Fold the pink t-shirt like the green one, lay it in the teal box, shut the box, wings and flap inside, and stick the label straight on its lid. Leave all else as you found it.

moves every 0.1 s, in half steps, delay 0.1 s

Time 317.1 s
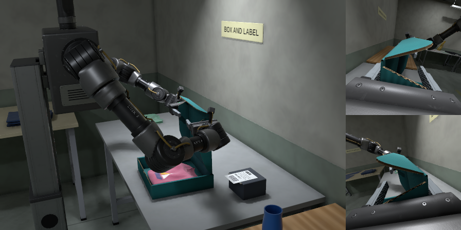C517 R522624618478500598597495522083e490615509 L515624644535500406406505465083e431588719

L501500498500500500497
R499498502500502500497
L500500500500500500497
R502498501500500500497 L498500499
L498500499500498500497
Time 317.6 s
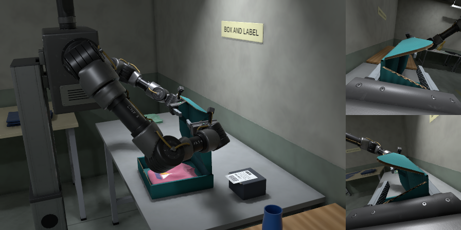C517 R522624618478500598597495522077e490615508 L515624644535500406406505466074e432588719

R500500503500500500497
R499500502 L500500497500500500497
R499500502500500500497
L501500498500500500497
R499500502500500500497
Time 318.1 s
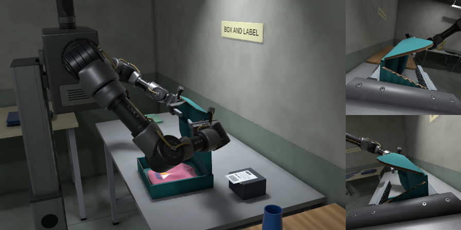C517 R522624618478500598597495522068e490615509 L515624644535500406406505466068e431588719

L501500498500500500497
R499500502500502500497
L500500500500500500497
R500500500500500500497
L498498499500498500497
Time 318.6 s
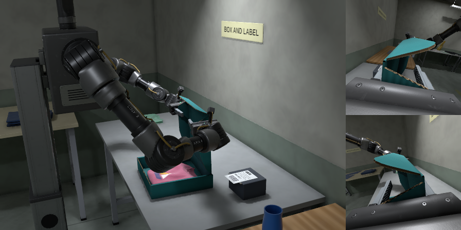C517 R522624618478500598598495522062e490615508 L515624644534500406406505466059e432588719

R500500500500500500497 L500498497
R499500502 L500500497500500500497
R499500502500502500497 L501500498
L501500498500500500497
R499500502501500498497
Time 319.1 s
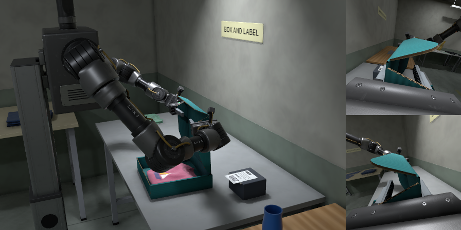C517 R522624618478500598597495522053e490615508 L515624644535500406406505465053e431588719

L501500498500500500497
R500500503500500500497
hold
hold
hold
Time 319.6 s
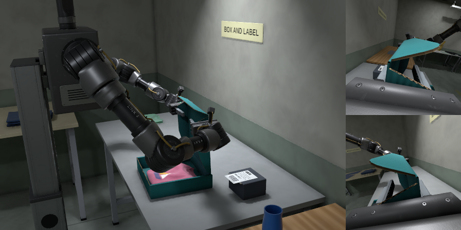C517 R522624618478500598597495522050e490615509 L515624644535500406406505465050e431588719

hold
R490502499501500496500 L488502495501498496500
R481504497504500490500 L480502493504498490500
R474506493503498487500 L472504489503498487500
R473506492505498486500 L472506489505498486500
R473508492505498486500 L472508486505498486500
R471508493505498486500 L471510488505498486500
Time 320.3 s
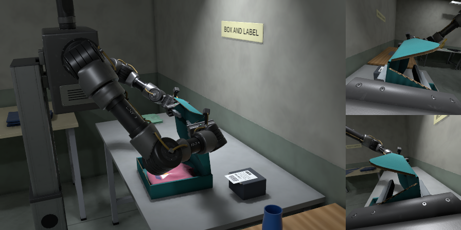C517 R519625617477500597597488522050e488616506 L511625643536499407407512464050e428588721

R470510492506498484500 L469510486503498484500e486500507
R470512492506498484500 L468512485505498483500e488502505
R470514492506496484500 L468514485505498483500
R470514492506496484500 L468514485506498484500
R470516492506498484500 L466516484506498484500
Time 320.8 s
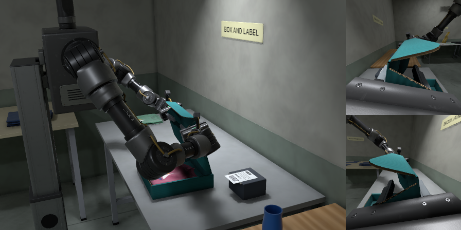C517 R512627615476498597594473523050e484617502 L504627640538498407411527463050e424589723

R468516491507498483500 L468516482505498483500
R468518491507496483500 L468518482505498483500
R470520489507496483500 L468520482505498483500
R471520491506496484500 L469520484506498484500
R471522491506498484500 L470522482506498484500
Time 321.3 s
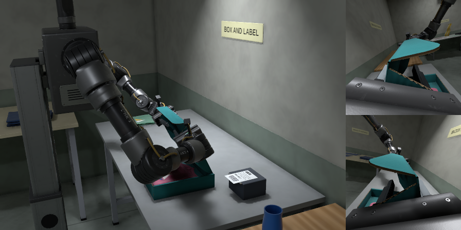C517 R504631612473497596587457523050e480618498 L495631637540497408418544463050e419591723

R471522491507498483500 L470522482506500484500
R471524491507496483500 L470524482506500484500
R474524490507496483500 L473524482506498484500
R477524490506498484500 L473524482506498484500
R477524490506498484500 L475524483506498484500
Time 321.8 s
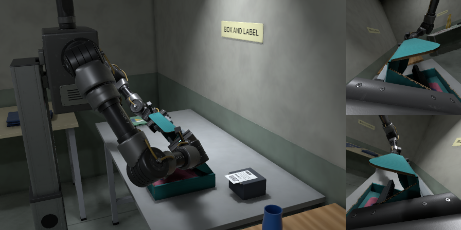C517 R497637609470496595579442522050e478619495 L488637634541496409426558465050e416594722

R475524492506498484500 L476524485506500484500
R477524493506498484500 L478526486505500486500
R478524494505500486500 L479524487505500486500
R480524496506500487500 L481524489505500486500
R480522496506500487500 L482524490505502486500
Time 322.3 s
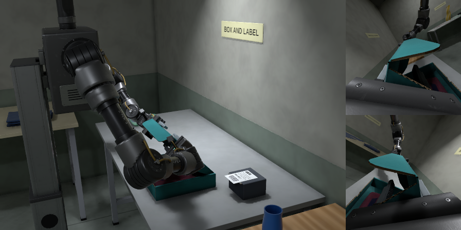C517 R492642606469495595570432520050e476619493 L482642631541495409435568467050e414597721

R481522497505500488500 L484522491505502488500
R484520497504500490500 L487520491504500490500
R490514499501500493500 L491514492502500494500
hold
R499500502500500500500
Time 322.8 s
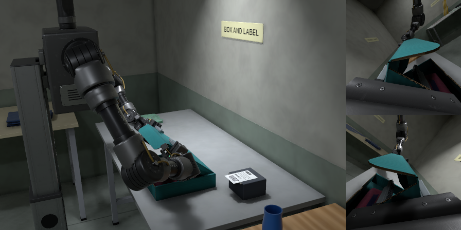C517 R488648605468495595562423516050e474620493 L478647630540495409443577470050e413600719

R500500503
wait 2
R496506502500500497500 L495506496500500497500
R492512501502500494500 L492514493502500494500
R487518499504500490500 L490518494502500491500
R486520498504500490500 L488520492504500490500
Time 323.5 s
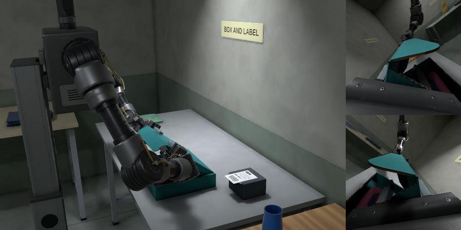C517 R487649604468495595560422516050e474620493 L478649629540495409445578471050e413601718

R486522498505500488500 L488522492504500490500
R486522498505500488500 L488524492505500488500
R489522498505500488500 L488524492505500488500
R489522498505500488500 L488524492505502488500
R490522499504500490500 L490524494505502488500
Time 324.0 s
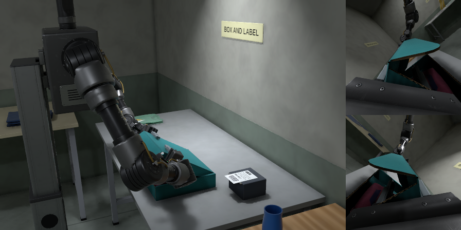C517 R484655603468494594551415512050e473621493 L474655628540494408454585475050e412604716

R490522499504500490500 L490522494504500490500
R490520499504500490500 L491522495504500490500
R492518501502500491500 L492518493502500491500
R496512502502500494500 L495512496
hold
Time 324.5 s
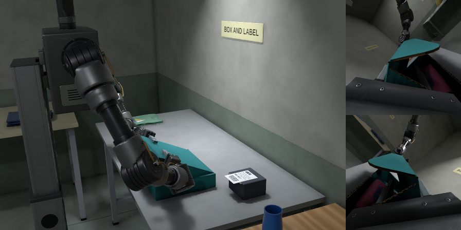C517 R482659602467494594544411509050e473621494 L472659627539494408461589478050e412607713

L500502497500500500500
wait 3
R499500502499500502516
hold
hold
R500500503500500500500
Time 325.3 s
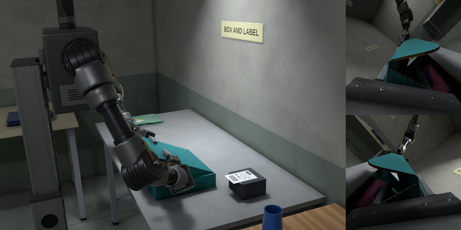C517 R482660602467494594543410509066e474621495 L472660627539494408462590478050e412608712

R501500496
R506500484
R511500472
R513502467
R513504464
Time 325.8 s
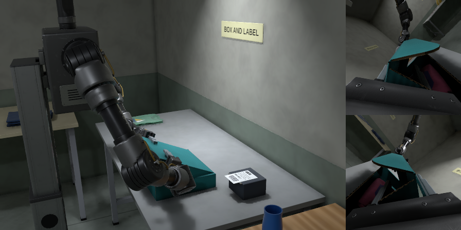C517 R483660599467494594543410509066e474620493 L472660627539494408462590478050e412608712

R513502461
R514502459
R517502456
R517504454
R519504448
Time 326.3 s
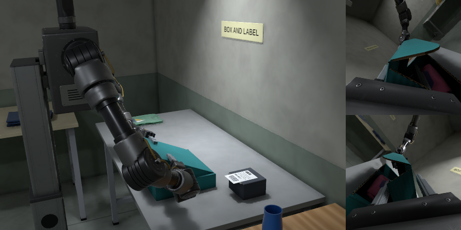C517 R486661590467494594543410509066e476617488 L472660627539494408462590478050e412608712

R517502451
R513502461499500502500
R507498474493504505497
R499492486486508507500
R495484490479510508500
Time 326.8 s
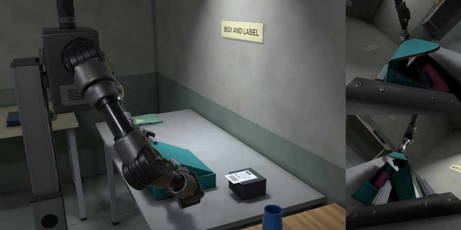C517 R490661579469496595545411511065e477613483 L472660627539494408462590478050e412608712

R491474492478512510500
R491468492478512510497
R488464492478514510500e456486451
R490464494478514510500
R488466492479514511500
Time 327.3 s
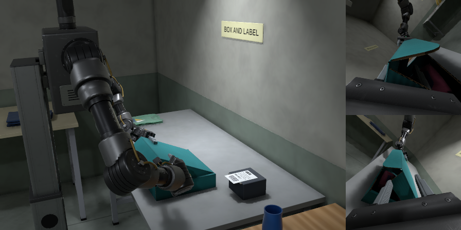C517 R487654577478513597554419523060e467610470 L472660627539494408462590478050e412608712

R490472494479512511497
R489478498478512513500
R489482504477512511500
R488484508477512511500
R485486514478512510496
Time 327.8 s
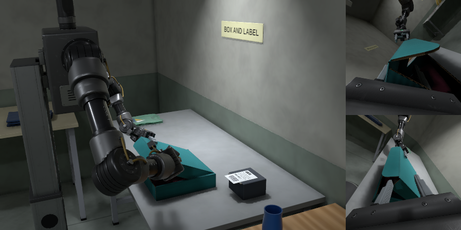C517 R485648577487530595564430531057e461605462 L472660627539494408462590478050e412608712

R481488518478512510500
R480488523478512510500
R480490525478512510500
R482490530478512510496
R481492531478512510500
